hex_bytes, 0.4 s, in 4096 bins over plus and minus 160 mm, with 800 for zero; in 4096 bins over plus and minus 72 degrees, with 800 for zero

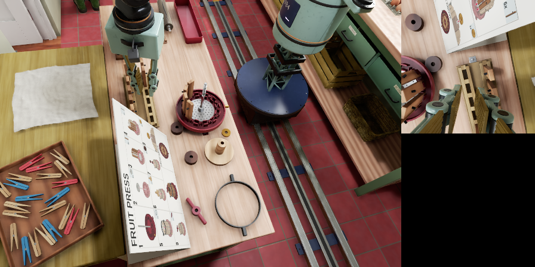R -105 632 513, 2 100 1, -99 2 11, 25. Camera 816, 9 87 49, 99 -11 0

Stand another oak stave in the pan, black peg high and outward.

9359D28EA808802651DBE
